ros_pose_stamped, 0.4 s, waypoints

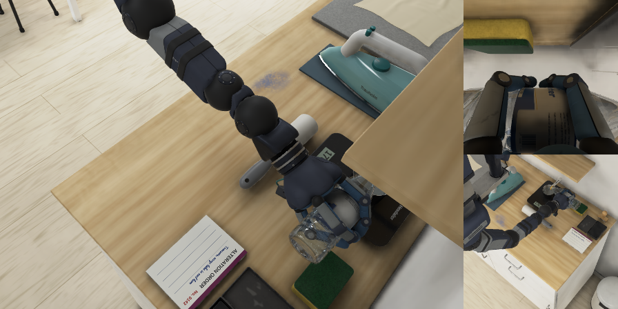R 678 -15 1022, 93 -3 -37, 29 70 65, 15, tips 0 -20 142, 11 -3 137, -2 11 138, -9 1 138. Base. Camera 664 -341 1597, -34 44 -83, 73 68 5
pose: {position: {x: 0.6784, y: -0.0148, z: 1.0220}, orientation: {x: 0.328, y: 0.761, z: 0.205, w: 0.521}}
gripper: {position: 0.0146}
thumb: {thumb_x: 0.0000, thumb_y: -0.0199, thumb_z: 0.1416}
index: {index_x: 0.0107, index_y: -0.0035, index_z: 0.1371}
middle: {middle_x: -0.0022, middle_y: 0.0107, middle_z: 0.1378}
ring: {ring_x: -0.0094, ring_y: 0.0012, ring_z: 0.1378}
base: {forward: 0.0000, left: 0.0000, turn_left: 0.000}

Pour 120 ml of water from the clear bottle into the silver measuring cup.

pose: {position: {x: 0.6786, y: -0.0148, z: 1.0224}, orientation: {x: 0.328, y: 0.762, z: 0.204, w: 0.520}}
gripper: {position: 0.0000}
thumb: {thumb_x: 0.0000, thumb_y: -0.0052, thumb_z: 0.1348}
index: {index_x: -0.0026, index_y: -0.0001, index_z: 0.1309}
middle: {middle_x: -0.0003, middle_y: -0.0061, middle_z: 0.1288}
ring: {ring_x: 0.0082, ring_y: 0.0001, ring_z: 0.1280}
